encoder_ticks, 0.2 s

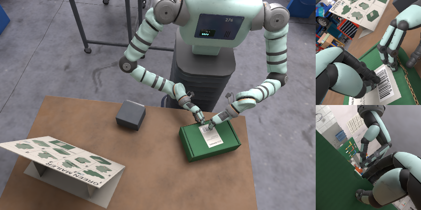R joints 26 40 -79 107 -59 -55 127, 380 -25 71, 65 43 -63, 52 35 78, 20, tips 13 28 104, 18 59 106, 4 61 105. L joints 26 27 -39 109 59 -67 14, 416 18 105, 12 -18 -98, -54 82 -21, 0, tips 10 -38 102, 19 -39 105, 3 -43 106. Torso joints 323. Base. Camera 867 -256 1023, -52 1 -86, -5 100 4
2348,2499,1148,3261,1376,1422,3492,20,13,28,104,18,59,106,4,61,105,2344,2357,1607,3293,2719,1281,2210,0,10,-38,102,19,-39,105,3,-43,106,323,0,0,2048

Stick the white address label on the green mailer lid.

2351,2499,1151,3263,1397,1429,3477,24,13,17,106,18,65,107,3,66,106,2371,2359,1613,3254,2745,1294,2187,0,11,-38,102,20,-40,104,4,-41,105,322,0,0,2048
